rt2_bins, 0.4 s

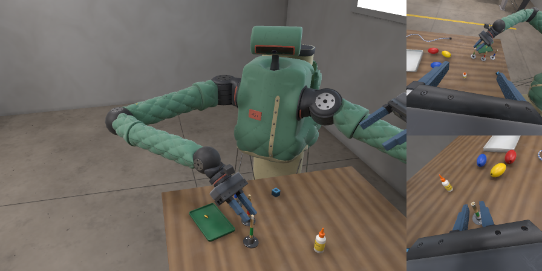R 731 170 107, 22 80 -57, 97 -26 1, 25. L 576 445 373, 43 -66 -61, -86 -51 -4, 110. Camera 1409 429 773, -75 -45 -48, -50 87 -3

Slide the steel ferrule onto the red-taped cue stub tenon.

0 127 125 137 128 128 130 199 128 128 128 128 128 128 0
